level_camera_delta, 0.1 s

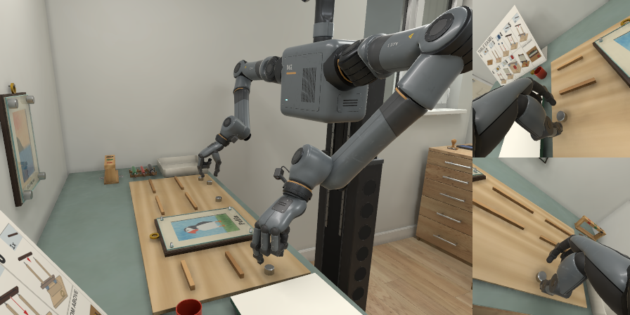R -114 368 1244, 1 100 -2, -99 1 -14, 22, tips 17 19 124, 26 73 125, 6 44 75, -13 40 67. L 79 370 617, 1 100 -1, 75 0 66, 22, tips 17 -19 124, 26 -72 125, 6 -44 75, -13 -40 66. Base. Camera 425, 0 23 97, 100 0 0

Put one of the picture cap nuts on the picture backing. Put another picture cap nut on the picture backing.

R500505503501500500500t500500500i500500500m500500500r500500500 L500500500500500500499t500500500i500500500m500500500r500500500 B500500500
